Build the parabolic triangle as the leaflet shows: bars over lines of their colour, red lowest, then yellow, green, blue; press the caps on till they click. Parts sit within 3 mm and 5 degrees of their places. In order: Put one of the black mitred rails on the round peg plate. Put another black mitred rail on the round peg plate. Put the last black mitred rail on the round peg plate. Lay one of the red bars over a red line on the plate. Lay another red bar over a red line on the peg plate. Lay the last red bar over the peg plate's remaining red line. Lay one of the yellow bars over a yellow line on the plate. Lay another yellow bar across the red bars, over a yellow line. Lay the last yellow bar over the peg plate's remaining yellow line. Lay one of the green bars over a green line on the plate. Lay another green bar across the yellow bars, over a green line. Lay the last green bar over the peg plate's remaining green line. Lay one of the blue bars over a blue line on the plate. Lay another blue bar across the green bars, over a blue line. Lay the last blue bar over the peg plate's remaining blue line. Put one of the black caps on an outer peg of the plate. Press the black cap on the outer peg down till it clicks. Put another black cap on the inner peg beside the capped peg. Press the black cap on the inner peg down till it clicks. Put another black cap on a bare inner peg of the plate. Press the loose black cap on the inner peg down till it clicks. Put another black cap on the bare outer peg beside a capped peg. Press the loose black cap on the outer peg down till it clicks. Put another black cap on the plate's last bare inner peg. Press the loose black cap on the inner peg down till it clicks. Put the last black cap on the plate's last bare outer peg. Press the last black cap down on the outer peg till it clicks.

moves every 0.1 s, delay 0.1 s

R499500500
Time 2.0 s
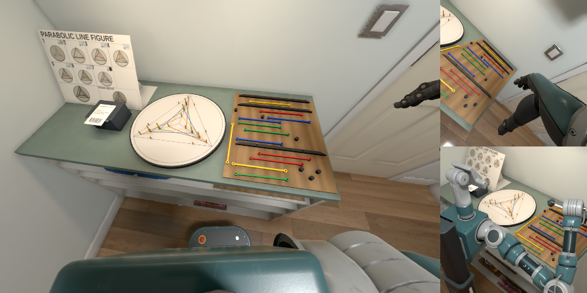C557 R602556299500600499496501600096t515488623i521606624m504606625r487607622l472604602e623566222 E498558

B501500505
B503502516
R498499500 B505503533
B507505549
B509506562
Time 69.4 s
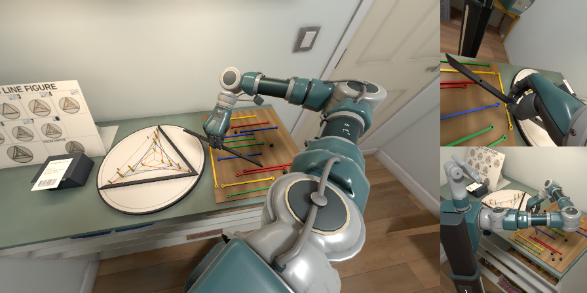C551 R497606337497600494448493415007t516534624i523557625m506556625r490540559l480538554e580554328 E455551

R452495501501521501500e482499514
R452496501501521501500e480498514
R453496501501521500500e478499513
R453497501501521500500e477501513
R453497502501521501500e475499513
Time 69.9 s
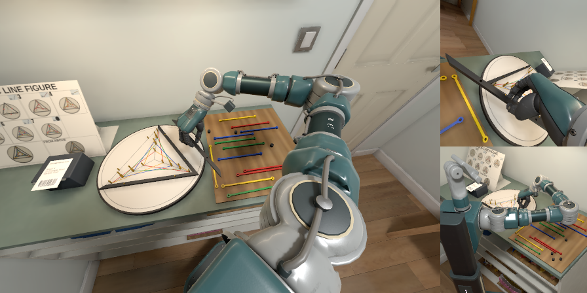C551 R473604339496600496421494439007t516534624i523557625m506556625r490540559l480538554e570554335 E455551

R452498501501521501500e473497513
R452499501501521501500
R452500501501520500500
R453501502501520500500
R453502501501521500500
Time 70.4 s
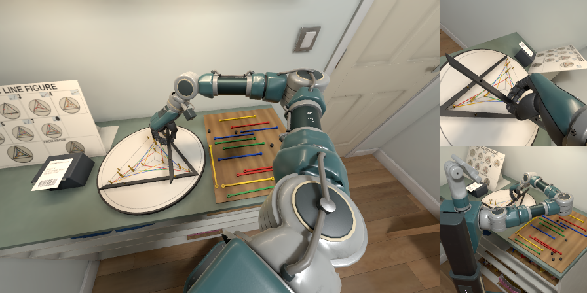C551 R448603340495600498404495471007t516534624i523557625m506556625r490540559l480538554e554553342 E455551

R453503501501521501500
R452503501502521501500e457495507
R452505502502521500500e454494504
R452513502501521500500
R456521502501520500500
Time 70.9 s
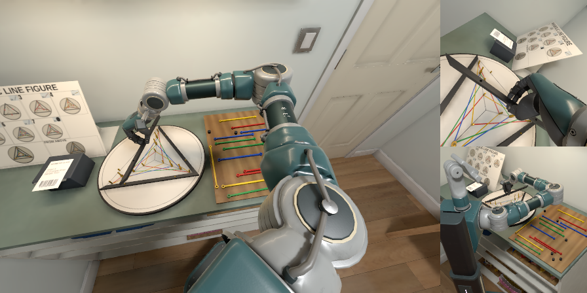C551 R424605341496600500400496507007t516534624i523557625m506556625r490540559l480538554e533551346 E455551

R466523501502515500500
R478521500502510500500
R490514500
R496507500501502501500
hold
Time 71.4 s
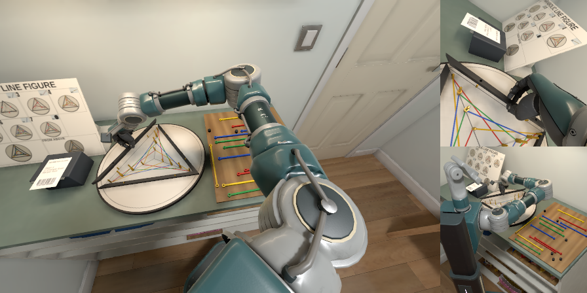C551 R409614342497600501405496530007t516534624i523557625m506556625r490540559l480538554e516553345 E455551

hold
hold
R500501498
R500502497500501500500
R500504497
R500506498
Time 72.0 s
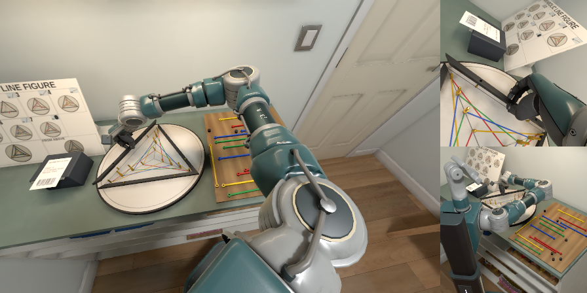C551 R409615342496600502405495531007t516534624i523557625m506556625r490540559l480538554e516554345 E455551

R500507499
R500507499
R500506499
R499505499
R499505499
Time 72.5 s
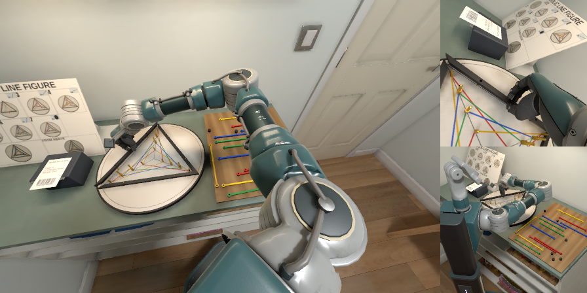C551 R409618342496600502405495531007t516534624i523557625m506556625r490540559l480538554e515556345 E455551

R500505499
R500504499
hold
hold
R500499499500500500500
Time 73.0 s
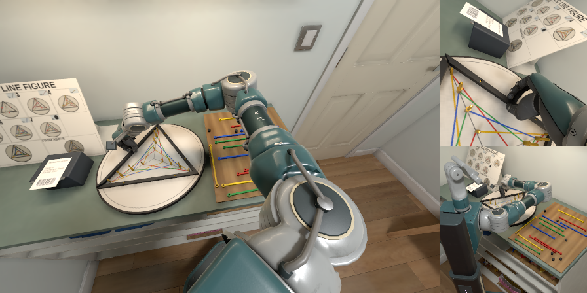C551 R409621342496600502405496531007t516534624i523557625m506556625r490540559l480538554e515557345 E455551

hold
hold
R499502499
R499504499
hold
hold
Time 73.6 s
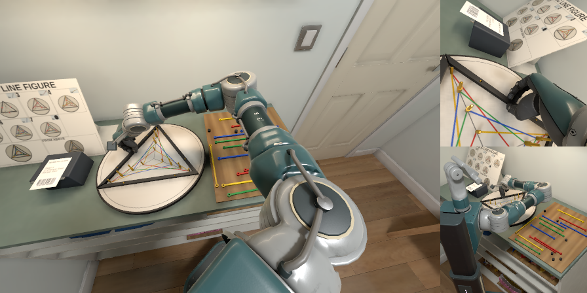C551 R409622342496600501405496531007t516534624i523556625m506556625r490540559l480538554e515557345 E455551

hold
R500501499t500509497i499497499m500496498l499500500
Rt500501500i500500501m500499500l500500501
Rt500499500i500501500m500501500l501500500
R500500499t500499500i500502500m500502500l501500500
Rt500498500i500503500m500503500
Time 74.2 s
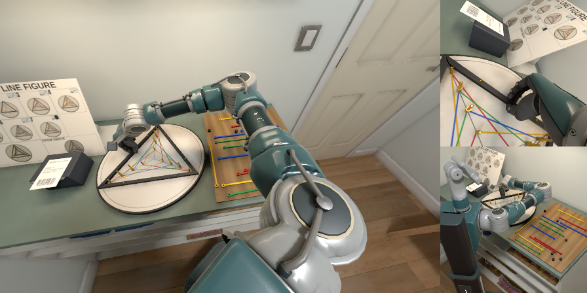C551 R409622342496600501405496531010t516532624i523557625m506557625r490540559l479538555e515558345 E455551

Rt500498500i500503500m500503500
Rt500498500
Rt500498500
hold
Rt500498500
hold
Rt499498500
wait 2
Rt500498500
